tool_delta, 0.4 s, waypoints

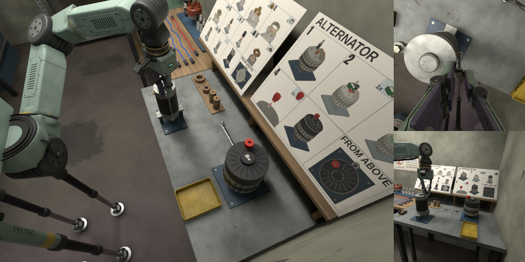R -116 466 489, 0 100 0, 72 0 -69, 14. Base. Camera 679, -3 82 57, 100 4 0

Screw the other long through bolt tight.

R500499500500500394503 B500500500
